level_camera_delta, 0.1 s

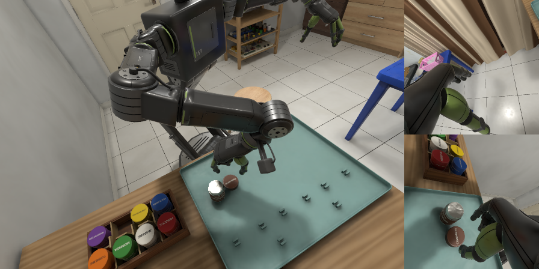R 0 485 293, 0 100 0, -99 0 17, 36, tips 15 12 124, 15 82 126, 6 43 74, -10 40 66, -22 39 60. L 402 361 764, 0 100 0, -78 0 63, 96, tips 15 12 123, 21 -106 124, 4 -106 125, -13 -107 122, -28 -104 102. Base. Camera 570, -12 73 68, 99 17 0

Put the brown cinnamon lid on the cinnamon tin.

R500506500500500500501t501499501i500501500m500500499r500500500l500500500 L500500500500500500500 B500500500
